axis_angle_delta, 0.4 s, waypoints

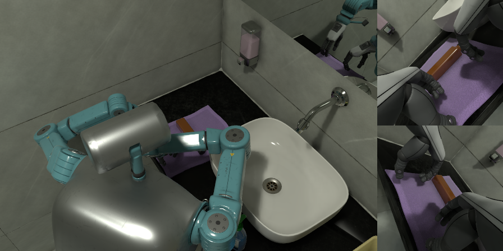R 423 95 51, 0 0 -100, 99 -10 0, 37, tips 15 21 124, 21 73 126, 4 73 125. L 503 207 52, 0 -1 -100, -78 63 -1, 47, tips 15 -15 124, 21 -78 125, 4 -78 125. Base. Camera -313 -422 1235, 58 33 -75, 45 -89 -4

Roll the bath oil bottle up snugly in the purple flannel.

right position: 0.1 -0.1 -2.9; rotation: 0.10 -1.00 0.02 0.1; gripper: 3.7; thumb: 0.0 0.0 0.0; index: 0.0 0.0 0.0; middle: 0.0 0.0 0.0
left position: 0.0 -0.1 -2.9; gripper: 3.8; thumb: 0.0 -0.5 0.0; index: 0.0 0.5 0.0; middle: 0.0 0.5 0.0
base: 0.0 0.0 0.0
